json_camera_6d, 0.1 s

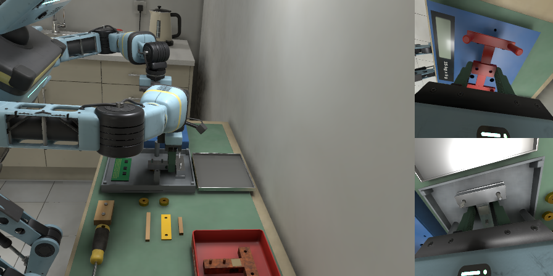R -111 80 1071, -10 90 43, 12 44 -89, 41. L -192 -106 1271, -9 90 44, 99 2 15, 50. Base. Camera 1393, 9 -90 -43
{"right": {"position": [-0.111, 0.080, 1.071], "rotation": [0.987, 0.032, 0.155, 0.125, 0.443, -0.888], "gripper": 0.041}, "left": {"position": [-0.192, -0.106, 1.271], "rotation": [-0.123, -0.443, 0.888, 0.988, 0.024, 0.149], "gripper": 0.050}, "base": [0.000, 0.000, 0.000]}

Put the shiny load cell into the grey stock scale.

{"right": {"position": [-0.112, 0.080, 1.071], "rotation": [0.987, 0.034, 0.155, 0.124, 0.442, -0.888], "gripper": 0.042}, "left": {"position": [-0.192, -0.106, 1.271], "rotation": [-0.123, -0.443, 0.888, 0.988, 0.024, 0.149], "gripper": 0.040}, "base": [0.000, 0.000, 0.000]}
